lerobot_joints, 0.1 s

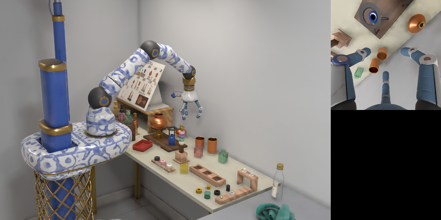R joints 6 46 13 80 -14 53 -1, 620 19 182, 4 -2 -100, 98 21 3, 78, tips 0 -47 146, 41 23 146, -41 23 146. Torso joints 495. Base. Camera -832 -1779 996, 55 77 -32, 82 -58 1
{"j1.pos": 5.7, "j2.pos": 46.3, "j3.pos": 13.1, "j4.pos": 79.7, "j5.pos": -13.5, "j6.pos": 53.4, "j7.pos": -0.9, "grip.pos": 55, "thumb_x.pos": 0.0, "thumb_y.pos": -46.8, "thumb_z.pos": 146.2, "index_x.pos": 40.6, "index_y.pos": 23.3, "index_z.pos": 146.4, "middle_x.pos": -40.6, "middle_y.pos": 23.3, "middle_z.pos": 146.4, "t1.pos": 494.5, "forward.pos": 0.0, "left.pos": 0.0, "turn_left.pos": 0.0}

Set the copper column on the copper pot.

{"j1.pos": 7.9, "j2.pos": 52.1, "j3.pos": 12.5, "j4.pos": 75.1, "j5.pos": -13.6, "j6.pos": 52.7, "j7.pos": -3.5, "grip.pos": 55, "thumb_x.pos": 0.0, "thumb_y.pos": -46.8, "thumb_z.pos": 146.2, "index_x.pos": 40.6, "index_y.pos": 23.2, "index_z.pos": 146.4, "middle_x.pos": -40.9, "middle_y.pos": 23.4, "middle_z.pos": 146.4, "t1.pos": 494.5, "forward.pos": -0.1, "left.pos": 0.0, "turn_left.pos": 0.0}
